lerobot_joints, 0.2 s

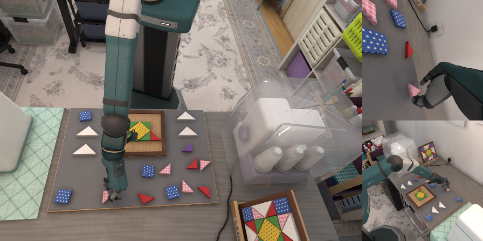R joints -10 69 70 -3 -40, 778 112 47, 29 -35 -89, 76 65 -1, 20, tips 15 22 125, 15 71 126, 6 44 74. Torso joints 642. Base. Camera 937 280 782, -56 -1 -83, -23 96 14
{"j1.pos": -9.7, "j2.pos": 68.7, "j3.pos": 70.4, "j4.pos": -3.1, "j5.pos": -40.4, "grip.pos": 21, "thumb_x.pos": 14.8, "thumb_y.pos": 22.1, "thumb_z.pos": 124.6, "index_x.pos": 15.2, "index_y.pos": 71.3, "index_z.pos": 125.9, "middle_x.pos": 6.4, "middle_y.pos": 43.7, "middle_z.pos": 74.0, "t1.pos": 641.5, "forward.pos": 0.0, "left.pos": 0.0, "turn_left.pos": 0.0}

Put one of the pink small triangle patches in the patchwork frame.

{"j1.pos": -9.6, "j2.pos": 69.4, "j3.pos": 70.4, "j4.pos": -4.7, "j5.pos": -41.2, "grip.pos": 21, "thumb_x.pos": 14.9, "thumb_y.pos": 22.1, "thumb_z.pos": 124.6, "index_x.pos": 15.1, "index_y.pos": 71.4, "index_z.pos": 125.8, "middle_x.pos": 6.3, "middle_y.pos": 43.7, "middle_z.pos": 74.1, "t1.pos": 641.6, "forward.pos": 0.2, "left.pos": 0.0, "turn_left.pos": 0.0}
